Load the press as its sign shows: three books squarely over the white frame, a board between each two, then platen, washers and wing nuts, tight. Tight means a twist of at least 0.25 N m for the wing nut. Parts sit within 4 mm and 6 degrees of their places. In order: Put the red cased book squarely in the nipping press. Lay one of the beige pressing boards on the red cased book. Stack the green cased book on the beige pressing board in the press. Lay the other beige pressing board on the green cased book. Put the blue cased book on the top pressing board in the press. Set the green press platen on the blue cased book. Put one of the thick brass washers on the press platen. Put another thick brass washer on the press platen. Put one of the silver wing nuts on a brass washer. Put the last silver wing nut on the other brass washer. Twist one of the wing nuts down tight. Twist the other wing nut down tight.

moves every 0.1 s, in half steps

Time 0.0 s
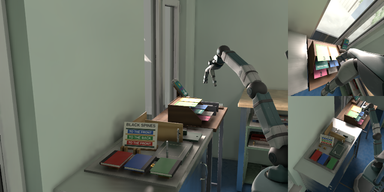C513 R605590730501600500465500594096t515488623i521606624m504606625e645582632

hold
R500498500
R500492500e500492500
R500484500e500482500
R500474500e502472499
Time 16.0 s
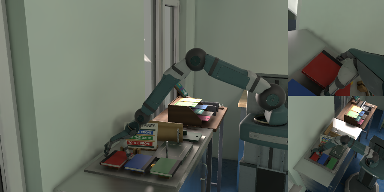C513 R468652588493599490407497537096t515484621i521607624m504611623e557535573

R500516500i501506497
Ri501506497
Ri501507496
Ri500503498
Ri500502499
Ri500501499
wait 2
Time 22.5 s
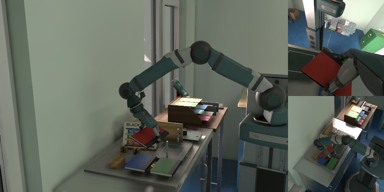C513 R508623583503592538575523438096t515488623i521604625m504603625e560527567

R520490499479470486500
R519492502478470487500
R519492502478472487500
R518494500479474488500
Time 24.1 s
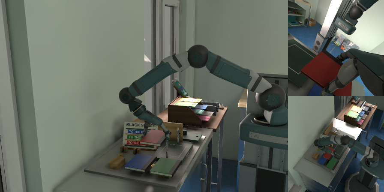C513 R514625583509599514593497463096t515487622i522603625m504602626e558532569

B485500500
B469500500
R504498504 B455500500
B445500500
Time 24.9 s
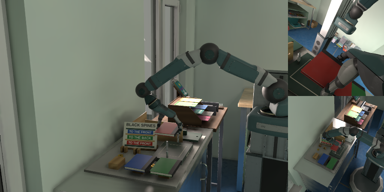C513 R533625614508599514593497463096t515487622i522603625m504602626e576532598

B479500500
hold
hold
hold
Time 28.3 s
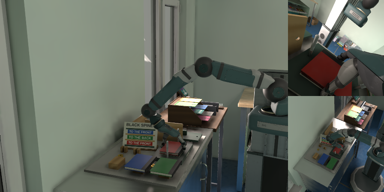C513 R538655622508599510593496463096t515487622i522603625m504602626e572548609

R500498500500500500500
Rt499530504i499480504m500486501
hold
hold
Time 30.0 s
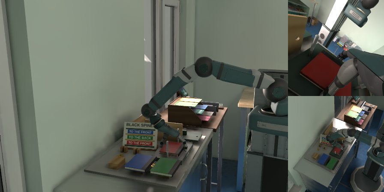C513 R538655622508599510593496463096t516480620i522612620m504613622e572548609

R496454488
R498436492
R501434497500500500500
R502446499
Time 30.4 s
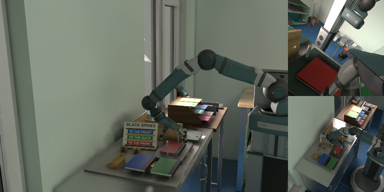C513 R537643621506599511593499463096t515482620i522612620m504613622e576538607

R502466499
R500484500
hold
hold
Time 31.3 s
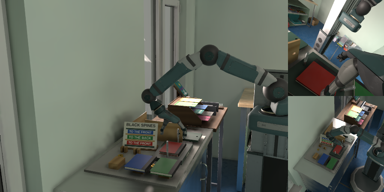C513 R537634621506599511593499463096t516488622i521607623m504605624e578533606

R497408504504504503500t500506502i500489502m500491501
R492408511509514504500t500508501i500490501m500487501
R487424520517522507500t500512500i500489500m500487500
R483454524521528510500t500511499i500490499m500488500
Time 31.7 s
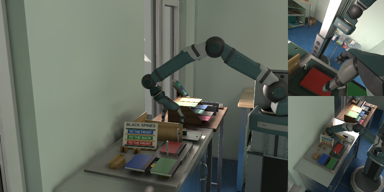C513 R536617623504598518589505455079t516498625i521594626m504591625e584524606

R482480527521530510500t500509500i500490500m500488500
R480498528521532510500t500511500i500489500m500488500
R480504528520532513500t499512500i500487500m500488500
R480504528520532513500i500489500m500488500
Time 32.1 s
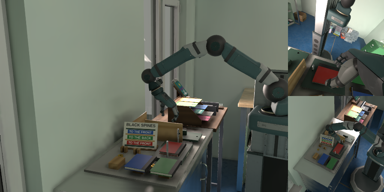C513 R532615630502595531576519438052t515511625i521580626m504577625e585523608

R482504527518532513500t500510500i500488500m500495500
R480504528518534513500t500510500i500495500m500495500
R480504528517534512500t500510500i500494500m500497500
R480504528515534513500t500502499i500497499m500496499
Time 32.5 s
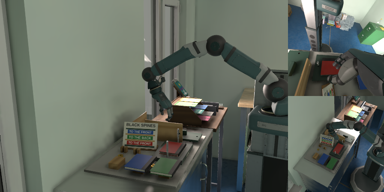C513 R528615636503590543557534425032t515523625i521570626m504569625e585523610

R480504528515534513500t501511497i500489497m500493498
R479502529515534513500t500505499i500497499m500498499
R480502528513534513500t501515497i500492498m500496499
R480504528513534513500t500497502i500505502m500503502
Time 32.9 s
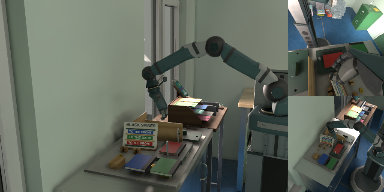C513 R524616642507586551534546418018t515531623i521563624m504565624e585525612

R480504528513534513500m500502501
R479504529511534513500m500503501
R479502530511536513500
R479502530510536515500
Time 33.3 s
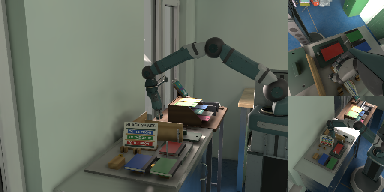C513 R520617648513582556509555417025t515527625i521567626m504567625e585526614

R480502528510536515500
R480502528509534513500
R479504530507534514500
R479504530508536516500
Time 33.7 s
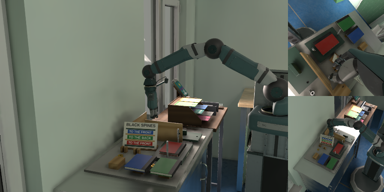C513 R516617654519580557482560422026t515527625i521567626m504567625e585528617

R481502530507536514500
R481500530505536515500
R479502530505536515500
R479504530504534516500
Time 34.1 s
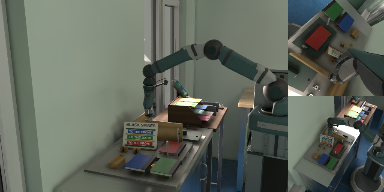C513 R512617660525580554456559433026t515527625i521567626m504567625e585529619

R480502532504534516500
R480502532504536518500
R480502532503536519500
R481502530502534517500
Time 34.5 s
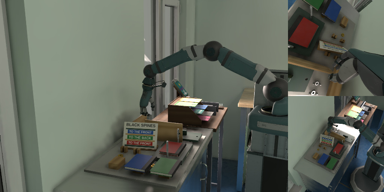C513 R508618667529582549434554448026t515527625i521567626m504567625e585531622

R481500530502534517500
R480500532500534518500
R480502532501534520500
R482502531499534521500
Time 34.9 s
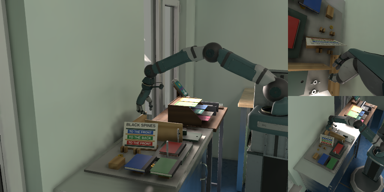C513 R504619673530586542417545467026t515527625i521567626m504567625e585533625

R482502531499534521500
R483502533498534519500
R482502531496534520500
R480500532497534521500
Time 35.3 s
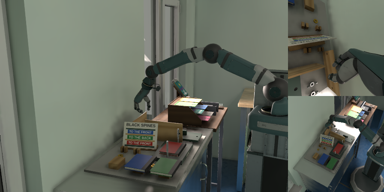C513 R500619679527590533406533488026t515527625i521568626m504567625e585534627

R482502531497532521500
R483502533496532522500
R483502533496532522500
R483500533496532522500
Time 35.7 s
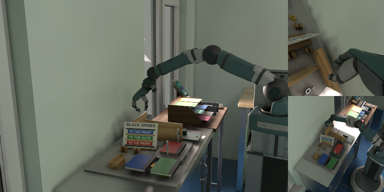C513 R496620686520595525402518510026t515527625i521568626m504567625e586536630

R484502530494530523500
R486502530494528523500
R487506527495526521500
R490516521496518515500
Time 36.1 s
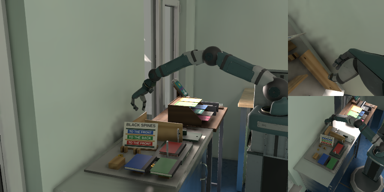C513 R492620692509598518405503530026t515527625i521568626m504567625e586538632

R495526512498510510500
R499520503
R500508500
hold
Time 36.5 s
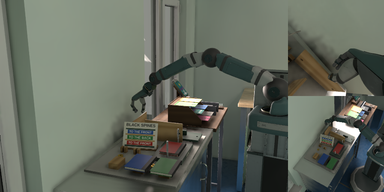C513 R491624693506598517406500534026t515527625i521568626m504567625e586540633

hold
hold
R504518503502498499500
R504536504
R504546504
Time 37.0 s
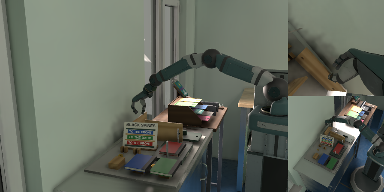C513 R492627693506598517406500534026t515527625i521568626m504567625e585541633

R501544502
R500536500
R500526500
hold
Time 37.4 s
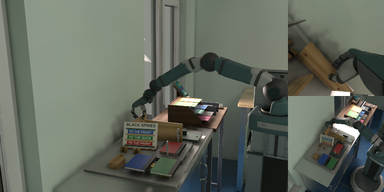C513 R492635694506598517406500534026t515527625i521568626m504567625e584546634

hold
R502500499
hold
hold
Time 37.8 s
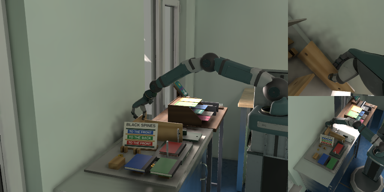C513 R492636694506598517406500534026t515527625i521568626m504567625e584546634

hold
Rt500507500i500494500m500495500
hold
Ri500494500m500495500
Rt500506500i500494500m500495500
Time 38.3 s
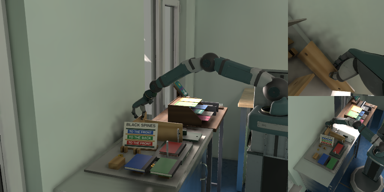C513 R492636694506598517406500534014t516533625i521562626m504562625e584546634

Rt500505500i500494500m500495500
Rt500506500i500494500m500495500
Rt500506500i500493500m500495500
Rt499506500i500493500m500495500
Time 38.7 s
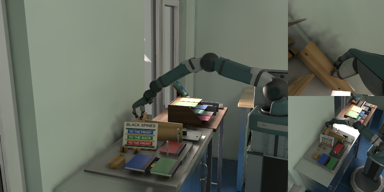C513 R492636694506598517406500534003t516538625i521556627m504557626e584546634

Rt500501499i500499499m500495500
Rt500508497i500494498m500499499
Rt501517494i499490496m500497498
Rt502524491i499485494m500495497
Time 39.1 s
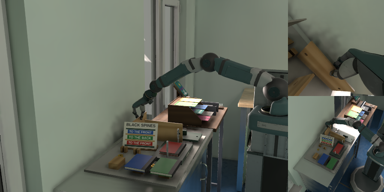C513 R492636694506598517406500534001t515539625i522555626m504556625e584546634

R500488500t503525490i498484493m501494496
R500468500m501493496
R500440500t503523490
R502414499m500493497
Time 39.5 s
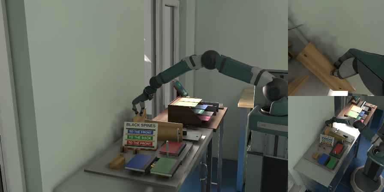C513 R492628694506598517406500534000t515540625i520555626m505556625e585542634

R504396500496506502500
R509390500494512505500
R516402501488520508500
R522428500486526512500
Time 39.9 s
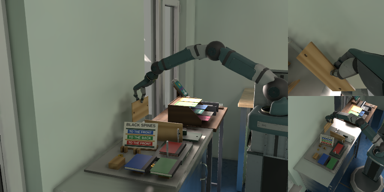C513 R494607694503599511410498543000t515540625i520555626m504556625e590531631

R525454501482532513500
R525476501482532513500
R525488501483532515500
R528492502483532515500
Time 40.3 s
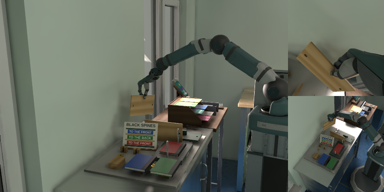C513 R499602693493600499422495563000t515540625i520555626m504556625e595524630

R528492502483532515500
R528494502483532515500
R527494500483530515500
R527494500483530515500
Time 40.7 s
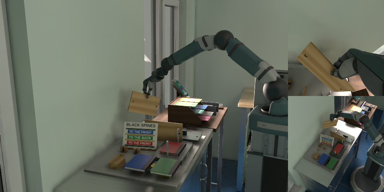C513 R504601693481598490439496579000t515540625i520555626m504556625e599518629

R529494499483530515500
R529494499481532516500
R529494499481532516500
R527494500483530515500
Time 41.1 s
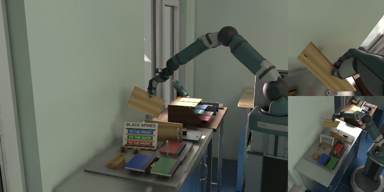C513 R509600692467593483458501591000t515540625i520555626m504556625e604513628

R527492500483530515500
R527494500482530518500
R529494499482530518500
R529496499482530518500
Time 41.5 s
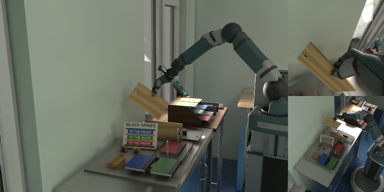C513 R514598692452585481478509597000t515540625i520555626m504556625e608510626

R529494499482530518500
R528496497482530518500
R528494497482528518500
R528496497482528518500
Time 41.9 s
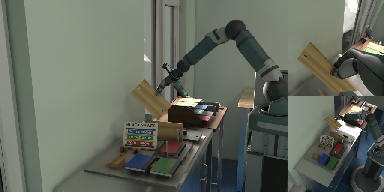C513 R519597692437576483497520598000t514540625i520555626m504556625e611506624

R528494497482528518500
R528496497482530518500
R528494497482530518500
R527496496482528518500
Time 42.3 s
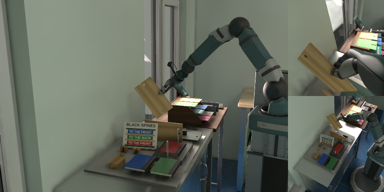C513 R524596692425565488513533593000t514540625i520555626m504556625e615503622

R527496496482528518500
R527496496481528521500
R525494496481528521500
R525494496481528521500
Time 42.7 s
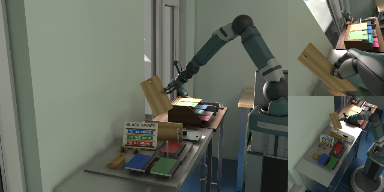C513 R529595691415552497526547584000t514540625i520555626m504556625e618501620

R527496496481528521500t505522491i500483493
R527496496481528521500
R527496496481528521500
R525496496481526521500
